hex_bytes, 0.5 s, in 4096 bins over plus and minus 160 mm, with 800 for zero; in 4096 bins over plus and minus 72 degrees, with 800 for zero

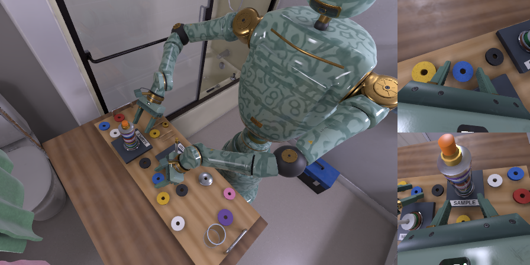R -175 656 502, -41 74 -53, -78 1 62, 62. L -85 729 304, -66 74 -11, -13 2 99, 61. Base. Camera 1597, 9 80 59, 99 -11 0

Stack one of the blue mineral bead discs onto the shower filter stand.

8008008008008008007068887D3758800800800A6E800800800
